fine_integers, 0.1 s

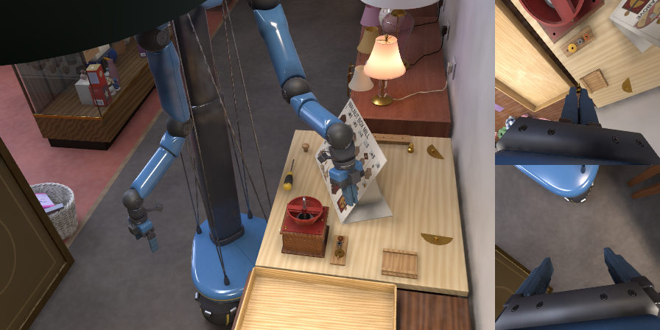R 132 -449 726, 0 0 -100, 98 22 0, 94. L 706 77 1052, 24 1 -97, 1 100 2, 8. Base. Camera 1556 -715 2111, -70 37 -61, 53 84 -10
13174,-44899,72604,19597,24524,-41,9400,70612,7686,105235,122,28990,218,777,0,0,0

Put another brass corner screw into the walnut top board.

13163,-44902,72603,19596,24523,-36,9400,68888,3284,103064,248,28823,213,0,10,4,1
